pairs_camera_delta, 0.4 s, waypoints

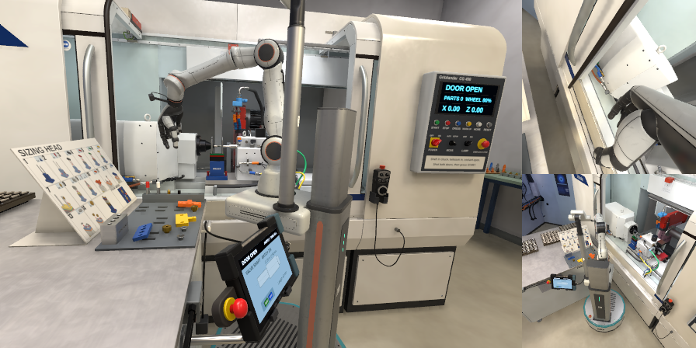R -430 -139 1207, 13 97 18, -67 -5 74, 47, tips 22 19 176, 22 113 178, 9 62 105, -14 57 94, -30 55 84. Base. Camera 1273, 4 -98 -20

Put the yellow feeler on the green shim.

position x=+12 y=+17 z=-65 rotation rx=-0.5 ry=-27.5 rz=-15.7 grip=+1 index index_x=+0 index_y=+1 index_z=+0 middle middle_x=+0 middle_y=+0 middle_z=+1 ring ring_x=+0 ring_y=+0 ring_z=+0 little little_x=+0 little_y=+0 little_z=+0 | base forward=+0 left=+0 turn_left=+0.0
